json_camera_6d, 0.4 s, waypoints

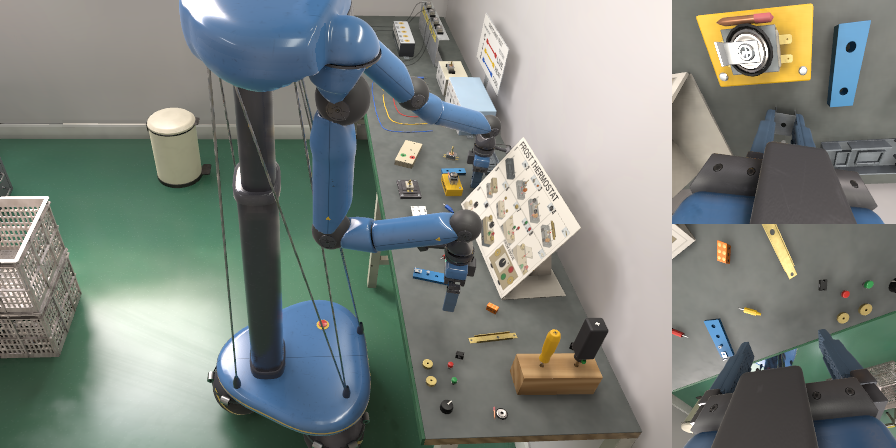R 287 171 1496, -4 75 66, -17 65 -74, 94. L 485 -147 2049, -4 75 66, 20 -64 74, 26. Base. Camera 1246, 4 -75 -66
{"right": {"position": [0.287, 0.171, 1.496], "rotation": [0.985, 0.139, -0.102, -0.168, 0.649, -0.742], "gripper": 0.094}, "left": {"position": [0.485, -0.147, 2.049], "rotation": [-0.978, -0.166, 0.126, 0.204, -0.640, 0.741], "gripper": 0.026}, "base": [0.000, 0.000, 0.000]}

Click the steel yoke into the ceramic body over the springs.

{"right": {"position": [0.288, 0.171, 1.496], "rotation": [0.985, 0.139, -0.102, -0.168, 0.649, -0.742], "gripper": 0.094}, "left": {"position": [0.485, -0.170, 2.027], "rotation": [-0.978, -0.162, 0.130, 0.205, -0.641, 0.739], "gripper": 0.000}, "base": [0.001, 0.000, 0.000]}
